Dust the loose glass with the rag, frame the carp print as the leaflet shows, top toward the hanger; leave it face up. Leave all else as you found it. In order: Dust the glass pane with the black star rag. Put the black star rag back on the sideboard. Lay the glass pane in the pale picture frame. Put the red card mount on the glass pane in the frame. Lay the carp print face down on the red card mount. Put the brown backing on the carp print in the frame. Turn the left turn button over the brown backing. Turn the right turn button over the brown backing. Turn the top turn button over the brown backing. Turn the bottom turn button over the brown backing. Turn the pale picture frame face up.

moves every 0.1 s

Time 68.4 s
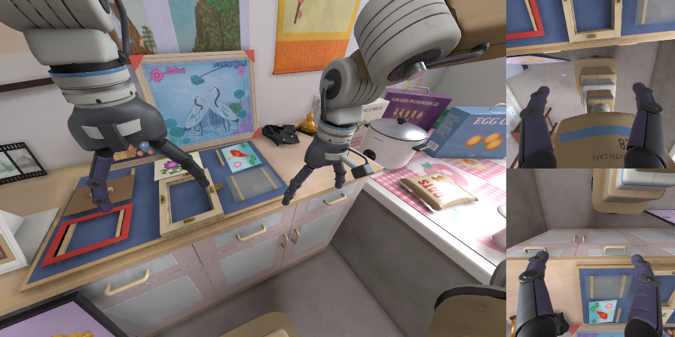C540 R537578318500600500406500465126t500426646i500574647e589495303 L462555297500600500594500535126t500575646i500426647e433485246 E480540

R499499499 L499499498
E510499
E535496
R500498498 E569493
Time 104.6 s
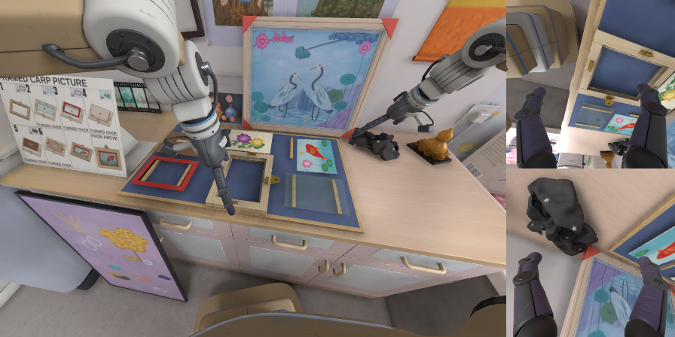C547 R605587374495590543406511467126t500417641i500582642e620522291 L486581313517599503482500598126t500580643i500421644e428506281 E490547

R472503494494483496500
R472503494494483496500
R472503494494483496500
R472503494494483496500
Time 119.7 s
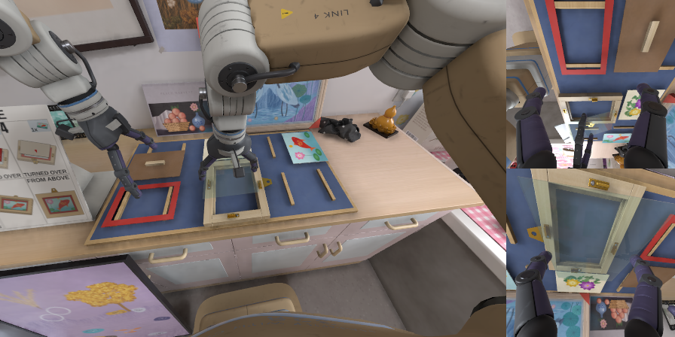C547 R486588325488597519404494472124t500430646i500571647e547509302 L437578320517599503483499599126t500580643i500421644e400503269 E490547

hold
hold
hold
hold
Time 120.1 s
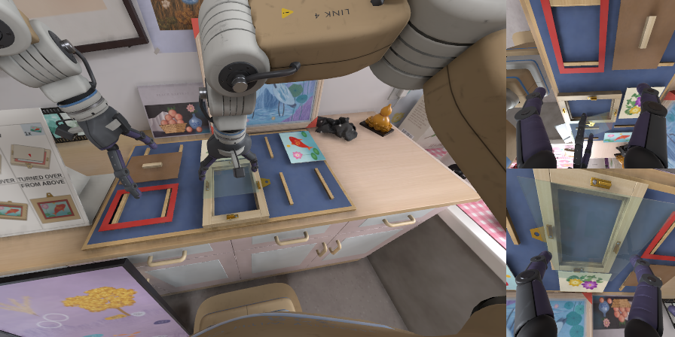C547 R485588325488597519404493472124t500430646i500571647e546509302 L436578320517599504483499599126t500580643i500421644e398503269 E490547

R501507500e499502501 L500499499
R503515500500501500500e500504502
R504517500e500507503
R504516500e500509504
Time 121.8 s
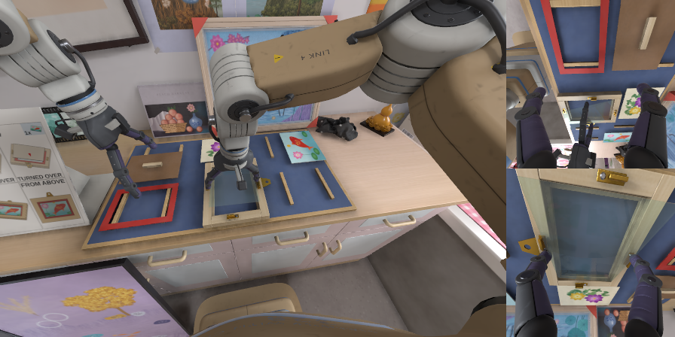C547 R487600326490598518403494475124t500430646i500571647e545514304 L436577320517599504483499599126t500580643i500421644e399503269 E490547

R500503502498499496500
R500500503
R501498504
R501498503
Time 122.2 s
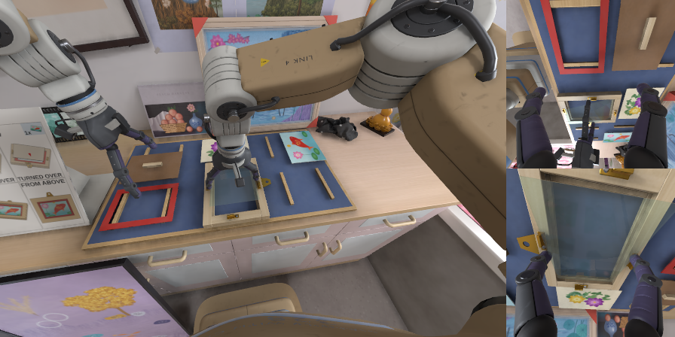C547 R487601328493599516403497474124t500430646i500571647e542515303 L436578320517599504483499599126t500580643i500421644e399503269 E490547

R501500501502500501500
R500502499504500501500
hold
R501499498
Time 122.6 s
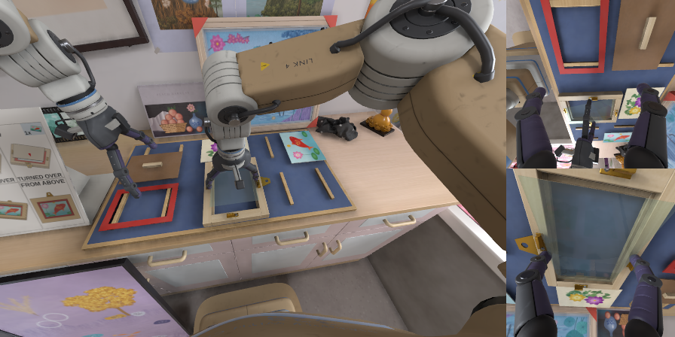C547 R487602328493598519403498474124t500430646i500571647e542515303 L436578320517599504483499599126t500580643i500421644e399503269 E490547

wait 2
R501499499t500511503i500485504
Rt500504501i500495502
Rt500499500i500501500
Rt500497500i500503500
Rt500496500i500503499
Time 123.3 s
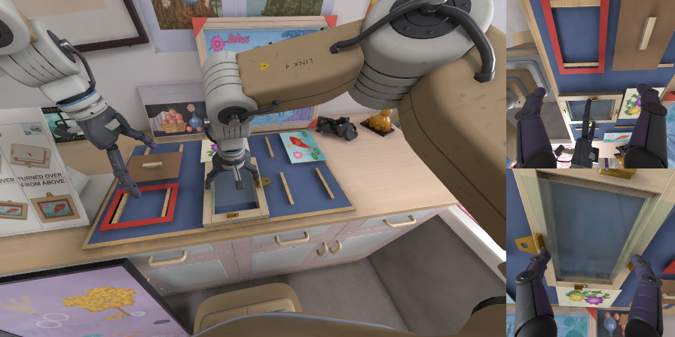C547 R487602328493598519404498474126t500429646i500573647e542515303 L436578320517599504483499599126t500580643i500421644e399503269 E490547

Ri500501500
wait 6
R502499499
hold
hold
hold
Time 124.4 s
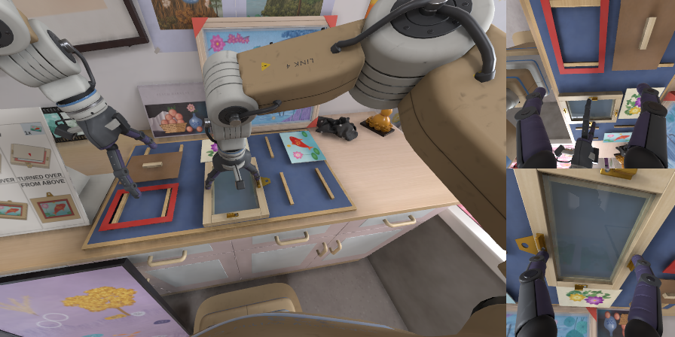C547 R487602328492598519404498474126t500426646i500574647e542515303 L436578320517599504483499599126t500580643i500421644e399503269 E490547

R503482499500499500500 L487509493500500502500t500495502i500502501
R507466500500496500500 L473519486500501503500t500490504i500511504
R514465501500490500500t500499500 L465524483499501504500t500496502i500504501
R520477502500484500500 L466523483499501504500t500492503i500514505
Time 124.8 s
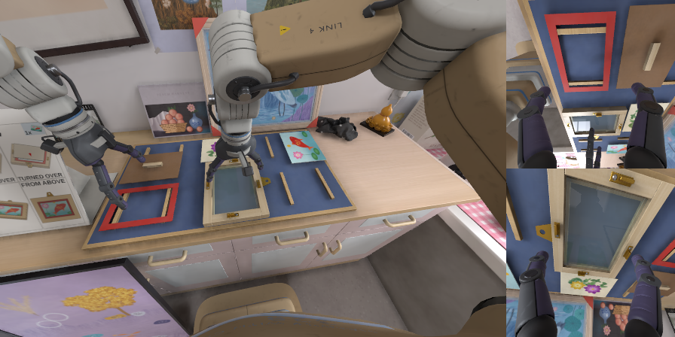C547 R491591329491598519407498464126t500425646i500574647e547509303 L425586315513599503484499599126t500573646i500428646e392506266 E490547

R525486504500481500500t500499499 L468523485499500504500t500504499i500496499
R525491504500480499500e527490502 L472520486499500504500
R525493503500481499500i500501499 L481513490t500506498
R525493503500480499500 L490506494
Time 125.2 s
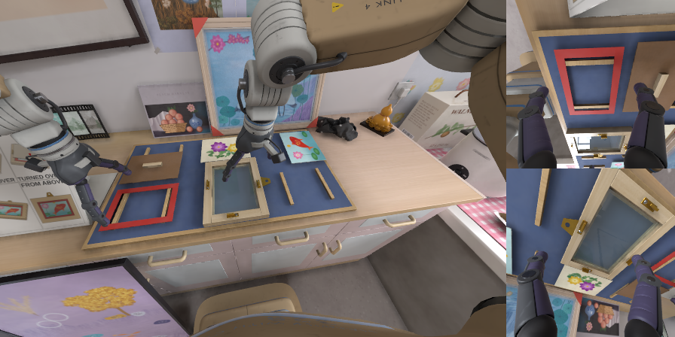C547 R500587331486598516421499439126t500424645i500574646e559505303 L414593311509600502484500599126t500577645i500425646e385510262 E490547

R526493504499480499500i500501500
R525493504499481499500
R524493504500481499500 L501498499
R525493503500481499500
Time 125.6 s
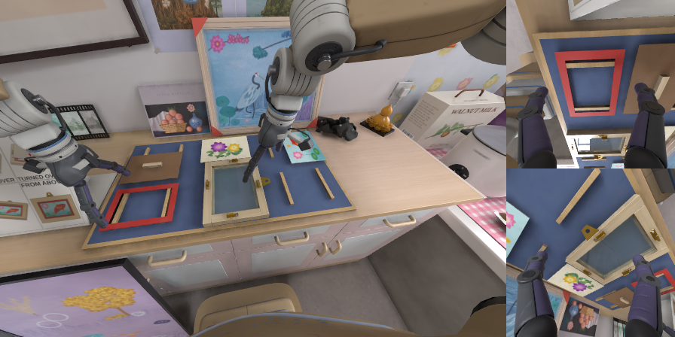C547 R510585333484598511441499419126t500424645i500575646e570503303 L414594310509600502484500599126t500577645i500424645e384511262 E490547

R525493503500481499500
R525493504500480500500
R524494504500481500500
R524493504500481499500
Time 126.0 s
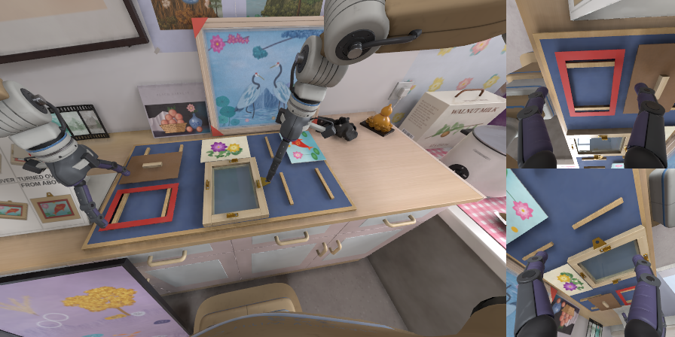C547 R520583334481598506466499406126t500424645i500575646e579502302 L414594310509600502484500599126t500577645i500424645e384511262 E490547

R524493503500481499500
R524493504500480499500e510494494
R524493504500480499500
R524493503500481499500
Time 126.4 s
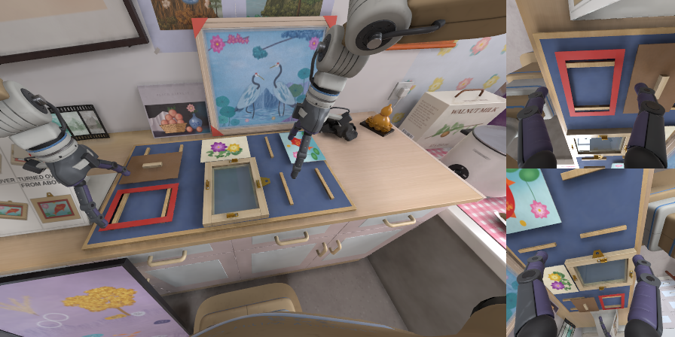C547 R530580336481598500494499400126t500424645i500575646e585499300 L414594310509600502484500599126t500577645i500424645e384511262 E490547

R523494503501481499500
R520494503501484499500
R514495502500489499500e502502501
R507497500500494500500e500504504
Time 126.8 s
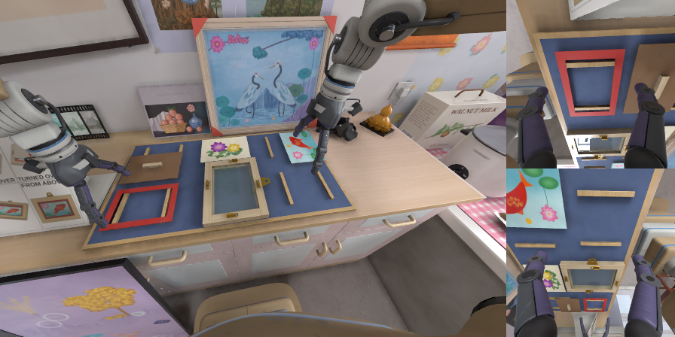C547 R537578338482598497514500401126t500424645i500575646e588499298 L414594310509600502484500599126t500577645i500424645e384511262 E490547

Re499503503
hold
R501499498
hold
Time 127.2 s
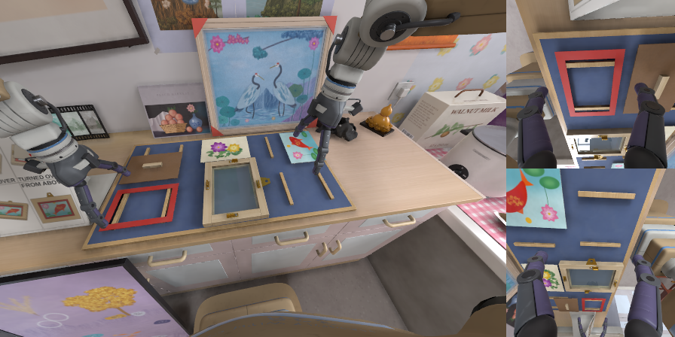C547 R537579338482598497515500401126t500424645i500575646e588499298 L414594310509600502484500599126t500577645i500424645e384511262 E490547

hold
hold
R500499499
hold
R499499499 L502499500
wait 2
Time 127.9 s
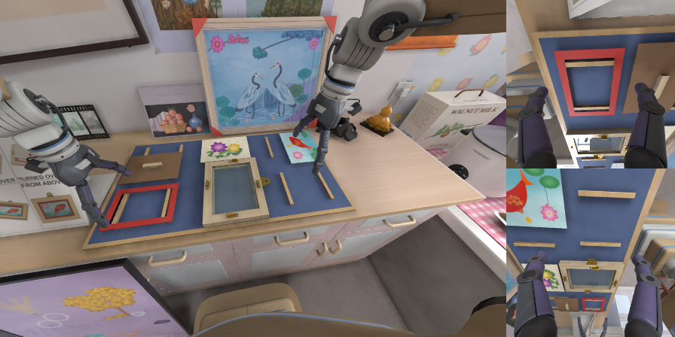C547 R537579338482598497515500401126t500424645i500575646e588499298 L414594311509600502484500599126t500577645i500424645e384511262 E490547

hold
L501510498
L500522498
L500526499500501500500
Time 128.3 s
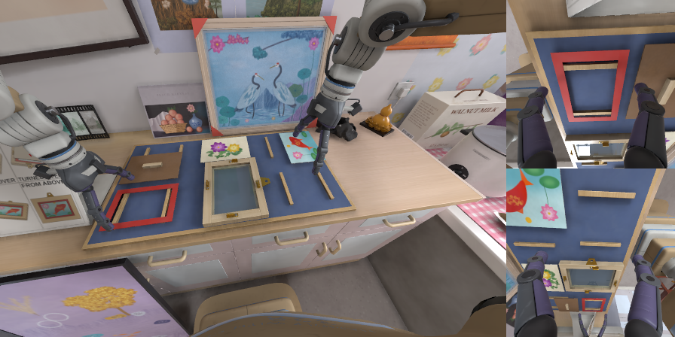C547 R537579338482598497515500401126t500424645i500575646e588499298 L414600311509600501484500599126t500577645i500424645e383513263 E490547

L500523500
L500517499
L500513498
hold
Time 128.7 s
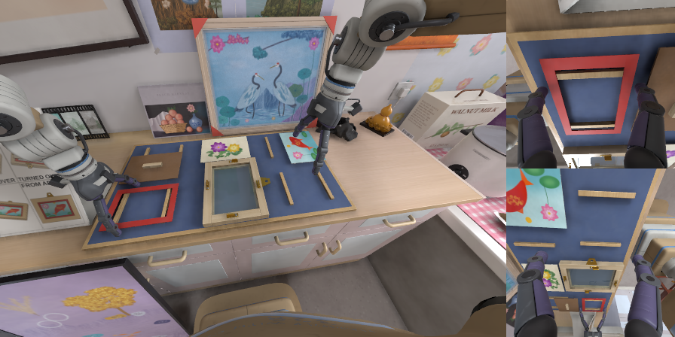C547 R537579338482598497515500401126t500424645i500575646e588499298 L414607311509600501485500599126t500577645i500424645e383518265 E490547

L501501499
L501499499
hold
Lt500493501i500504501
Lt500492501
Lt500493501i500505501
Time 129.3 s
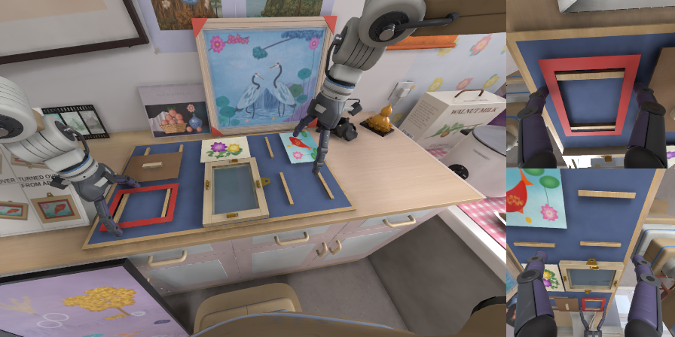C547 R537579338482598497515500401126t500424645i500575646e588499298 L414608311509600501485500599126t500571646i500427646e382518265 E490547

Lt500495501i500507501
Lt500498501i500506502
Lt500492503i500514504
Lt500486504i500523506
Lt500483504i500525505
Lt500483503i500525504
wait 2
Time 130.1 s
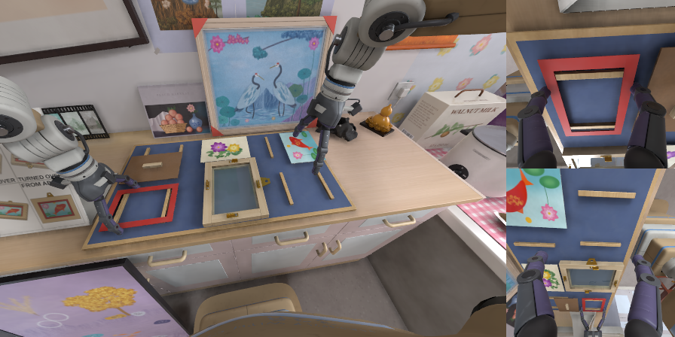C547 R537579338482598497515500401126t500424645i500575646e588499298 L414608311509600501485500599122t500569646i500430647e382518265 E490547

Li500525505
hold
L500498499
L500495499
L501490499e504493500
L501481499
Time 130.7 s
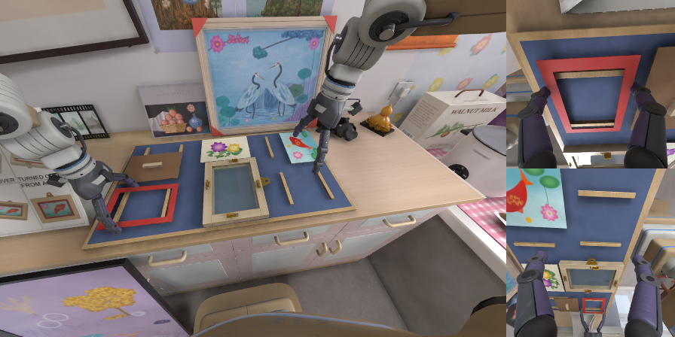C547 R537578338482598497515500401126t500424645i500575646e588499298 L414605311509600501485500599122t500569646i500430647e383517265 E490547

L502473499501499501500
L508467499500496500500
L515466500499492500500
L522477501499487500500
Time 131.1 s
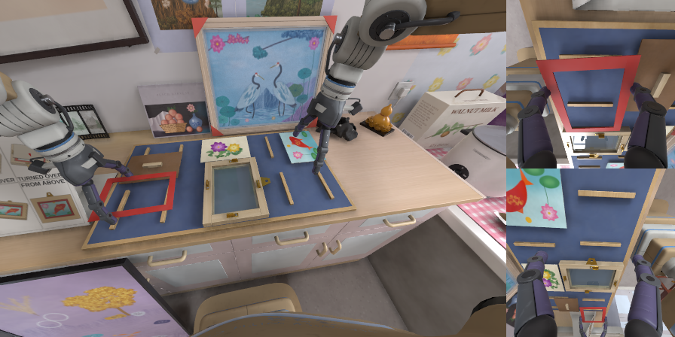C547 R537578338482598497515500401126t500424645i500575646e588499298 L418592311508600502477500597122t500569646i500430647e385510263 E490547

L528489501499483500500
L531496501499482500500
L531498501499482500500
L530498501499482500500
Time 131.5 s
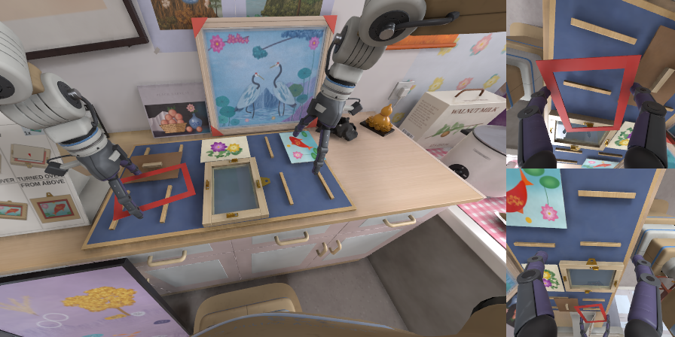C547 R537578338482598497515500401126t500424645i500575646e588499298 L430591312507600503452501588122t500569646i500430647e391509268 E490547

L531498501499481499500e521497514
L531498501499481499500e523492511
L530497501499482499500e524493511
L530498501499482500500e523498512
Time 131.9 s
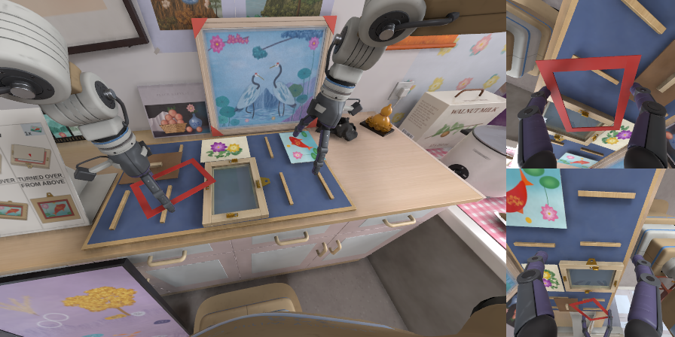C547 R537579338482598497515500401126t500424645i500575646e588499298 L443591313506600503431502572122t500569646i500430647e400507273 E490547

L530498501499482500500e523501513
L531498501499482499500
L530498501499482499500
L530498501499482499500
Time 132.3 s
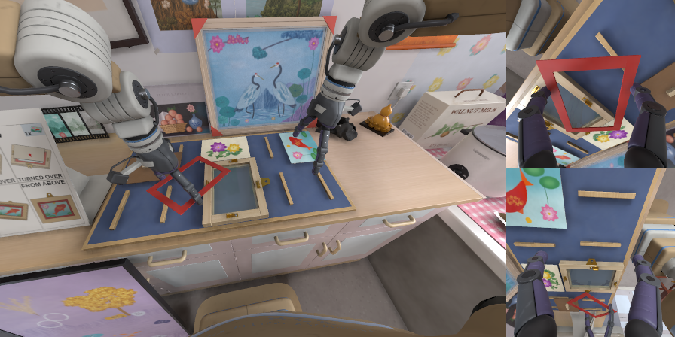C547 R537579338482598497515500401126t500424645i500575646e588499298 L456590314506600503414503551122t500569646i500430647e409507278 E490547

L531498501500481499500e528499508
L530498500500481500500e530495505
L529498500499482500500e530498505
L530498501499482499500
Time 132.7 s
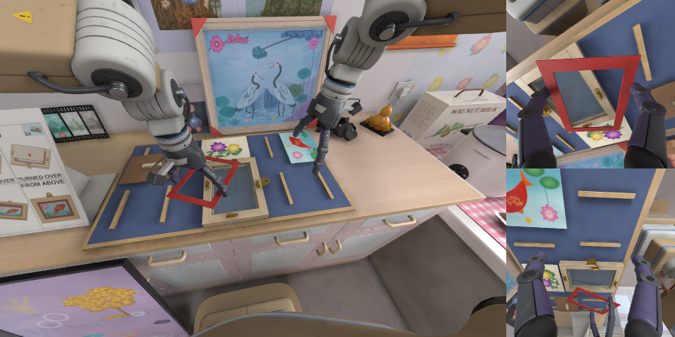C547 R537579338482598497515500401126t500424645i500575646e588499298 L468590315504600503404504526122t500569646i500430647e421506280 E490547

L530498501499482499500
L530498501500482500500
L530498501500482500500e533500501
L529500501499482499500e532501500
